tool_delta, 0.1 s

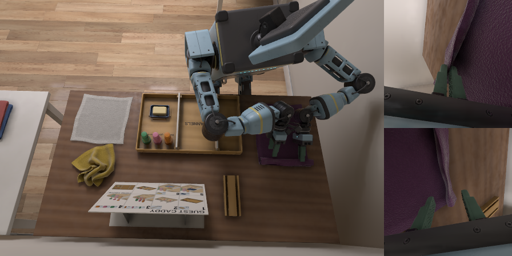R 393 1085 351, -2 81 -58, -1 -58 -81, 50. L 540 1122 320, 0 44 -90, 2 90 44, 6. Base. Camera 1157, 1 92 39, 100 -1 0

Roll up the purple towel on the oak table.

R500507501514500500503 L500500500500500500501 B500500500
